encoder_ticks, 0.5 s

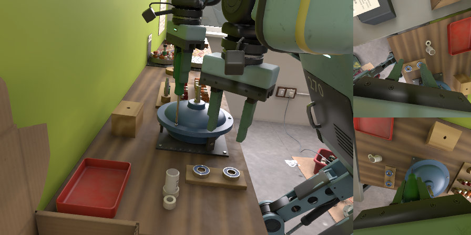R joints 144 1 -102 78 -64 84 46, 493 55 210, 0 0 -100, 45 -89 0, 27. L joints 151 61 -109 127 -74 88 123, 400 268 183, 1 0 -100, 87 -50 2, 45. Torso joints 374. Base. Camera 484 689 387, 1 -91 -42, -99 -5 9
3682,2061,882,2936,1321,3008,2571,27,3760,2745,809,3495,1208,3046,3449,45,374,0,0,2048

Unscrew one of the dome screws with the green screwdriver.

3614,2075,968,2943,1240,3066,1841,0,3759,2745,808,3495,1207,3045,3449,45,375,0,0,2048
